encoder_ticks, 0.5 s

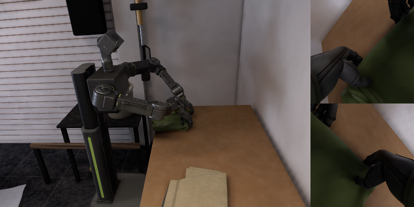R joints 71 -3 -101 76 43 -72 87, 498 125 16, -13 -1 -99, 99 7 -13, 22, tips 13 25 103, 18 60 105, 3 60 105, -10 60 102, -23 62 92. L joints 83 61 -115 105 48 -41 59, 505 276 18, -13 2 -99, -98 13 13, 34, tips 13 -15 105, 17 -64 106, 4 -61 105, -10 -61 102, -23 -62 91. Torso joints 697. Base. Camera 565 -1321 888, -16 89 -43, 99 14 -8
2862,2020,895,2911,2542,1233,3035,22,13,25,103,18,60,105,3,60,105,-10,60,102,-23,62,92,2995,2738,737,3238,2598,1579,2721,34,13,-15,105,17,-64,106,4,-61,105,-10,-61,102,-23,-62,91,697,0,0,2048

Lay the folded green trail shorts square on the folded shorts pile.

2857,2024,892,2929,2535,1224,3048,0,15,51,93,17,44,101,3,51,103,-10,54,102,-23,57,92,2989,2749,737,3253,2583,1578,2730,16,13,-24,105,17,-52,106,4,-52,105,-10,-52,102,-23,-54,91,697,0,0,2048
